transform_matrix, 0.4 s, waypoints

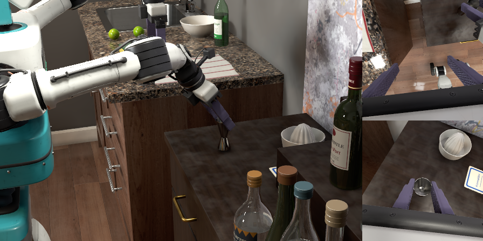R 614 88 87, 54 15 -83, 26 -96 0, 42. L 468 285 237, 0 0 -100, 0 -100 0, 128. Camera 171 -1310 745, 20 89 -41, 97 -24 -4
right matrix: 0.801 0.264 0.538 0.614 0.220 -0.964 0.147 0.088 0.558 0.000 -0.830 0.087; gripper: 0.042
left matrix: 1.000 0.002 0.000 0.468 0.002 -1.000 -0.001 0.285 0.000 0.001 -1.000 0.237; gripper: 0.128

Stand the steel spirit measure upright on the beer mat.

right matrix: 0.815 -0.183 0.549 0.687 -0.154 -0.983 -0.099 -0.022 0.558 -0.004 -0.830 0.106; gripper: 0.032
left matrix: 1.000 0.002 0.000 0.467 0.002 -1.000 0.000 0.284 0.000 0.000 -1.000 0.237
